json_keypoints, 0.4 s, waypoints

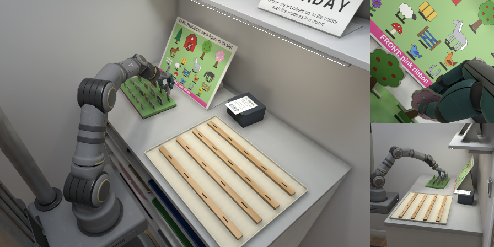R 538 315 83, 13 -1 -99, 99 -2 13, 0, tips 13 35 104, 18 46 105, 4 45 105. Base. Camera 36 -516 769, 43 59 -68, 80 -60 -1
{"arm": {"points": [522.4, 316.0, 202.2, 528.5, 315.0, 81.9, 548.3, 314.6, 84.6], "thumb": [13.3, 34.8, 104.3], "index": [18.2, 45.9, 105.3], "middle": [4.0, 44.9, 105.4]}, "base": [0.0, 0.0, 0.000]}

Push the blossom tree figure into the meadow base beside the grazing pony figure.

{"arm": {"points": [524.7, 316.2, 189.5, 529.1, 315.1, 69.2, 549.0, 314.7, 71.6], "thumb": [14.5, 48.0, 98.9], "index": [17.4, 38.5, 102.3], "middle": [4.1, 39.0, 102.5]}, "base": [0.0, -0.1, 0.000]}
